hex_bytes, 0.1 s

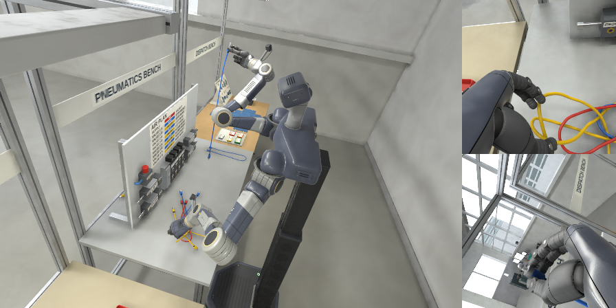R 37 272 1352, -97 -23 13, 11 8 99, 9, tips 15 35 124, 24 59 125, 6 59 125, -10 43 56, -22 42 51. L -104 1054 835, 8 93 35, 95 -17 24, 50, tips 15 -15 125, 24 -79 126, 7 -79 126, -10 -40 66, -21 -39 59. Base. Camera 2047, 8 55 83, 99 -14 0

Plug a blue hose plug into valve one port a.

800800800800800800FFF8008008008008008008008008008008008008008008007B681B7068047D77EB7B3800800800800800800800800800800800800800800800800800800
